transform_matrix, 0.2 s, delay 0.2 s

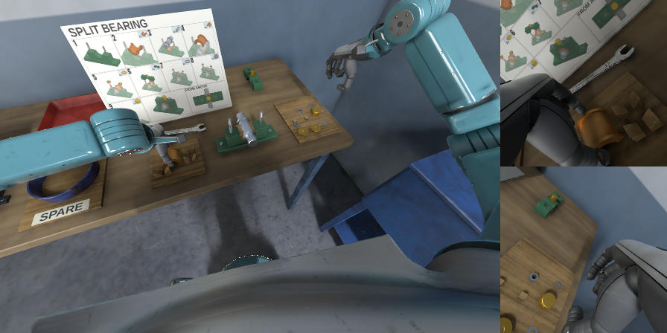R 587 -367 142, 0 0 -100, 100 3 0, 28, tips 16 17 107, 16 76 108, 6 44 74. L 504 171 39, 0 0 -100, -98 -21 0, 39, tips 15 -9 124, 15 -84 126, 6 -44 74. Base. Camera 156 -14 447, 52 -11 -85, -20 -98 0
right matrix: -0.033 0.999 0.001 0.587 0.999 0.033 -0.001 -0.367 -0.001 0.001 -1.000 0.142; gripper: 0.028; thumb: 0.016 0.017 0.107; index: 0.016 0.076 0.108; middle: 0.006 0.044 0.074
left matrix: 0.208 -0.978 0.003 0.504 -0.978 -0.208 0.002 0.171 -0.001 -0.004 -1.000 0.039; gripper: 0.039; thumb: 0.015 -0.009 0.124; index: 0.015 -0.084 0.126; middle: 0.006 -0.044 0.074
base: 0.000 0.000 0.000

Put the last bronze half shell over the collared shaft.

left matrix: 0.208 -0.978 0.004 0.504 -0.978 -0.208 0.002 0.171 -0.001 -0.004 -1.000 0.039; gripper: 0.029; thumb: 0.015 -0.017 0.124; index: 0.016 -0.076 0.125; middle: 0.006 -0.044 0.073
